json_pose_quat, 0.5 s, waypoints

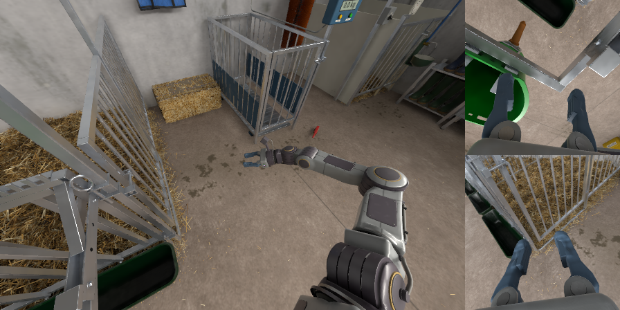R 445 -401 898, 77 52 -37, 56 -83 0, 32. L 403 319 1068, 1 -2 -100, -5 -100 1, 72. Base. Head -47 51. Camera 211 -56 1446, 43 -46 -78, -73 -68 0
{"right": {"position": [0.445, -0.401, 0.898], "rotation": [0.162, -0.793, -0.241, -0.535], "gripper": 0.032}, "left": {"position": [0.403, 0.319, 1.068], "rotation": [0.007, 1.000, -0.023, 0.007], "gripper": 0.072}, "base": [0.000, 0.000, 0.000], "head": [-0.819, 0.895]}

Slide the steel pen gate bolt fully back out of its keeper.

{"right": {"position": [0.446, -0.400, 0.898]}, "left": {"position": [0.404, 0.320, 1.068], "rotation": [0.007, 1.000, -0.024, 0.006]}, "base": [0.082, -0.034, 0.298]}
